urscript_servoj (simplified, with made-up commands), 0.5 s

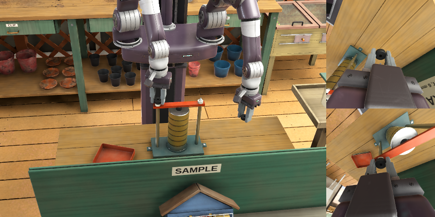R joints -16 15 30 100 0 34 -144, 408 -86 268, 0 0 -100, 33 94 0, 30. L joints 11 34 25 96 0 24 111, 446 266 188, 2 1 -100, 85 52 2, 29. Torso joints 832. Base. Camera 1605 -217 1168, -78 10 -62, 11 99 2
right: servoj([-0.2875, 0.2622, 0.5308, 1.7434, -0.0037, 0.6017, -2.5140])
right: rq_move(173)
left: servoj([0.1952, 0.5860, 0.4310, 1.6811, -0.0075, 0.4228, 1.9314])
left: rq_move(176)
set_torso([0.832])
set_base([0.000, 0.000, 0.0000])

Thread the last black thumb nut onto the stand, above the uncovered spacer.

right: servoj([-0.2862, 0.2668, 0.5323, 1.7405, -0.0038, 0.5979, -2.5154])
right: rq_move(199)
left: servoj([-0.0280, 0.3334, 0.3887, 1.8523, 0.0047, 0.5595, 2.4058])
left: rq_move(203)
set_base([0.000, 0.000, 0.0001])
